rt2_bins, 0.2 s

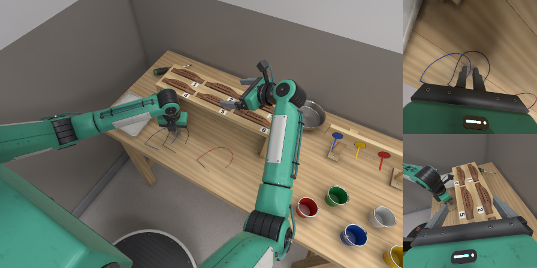R 715 -68 250, 12 84 -52, 99 -13 2, 110. L 593 121 20, 5 2 -100, 44 -90 1, 15. Camera 183 -281 871, 45 30 -84, 52 -86 -3

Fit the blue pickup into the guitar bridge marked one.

0 128 128 128 128 128 128 0 128 127 122 125 135 126 220
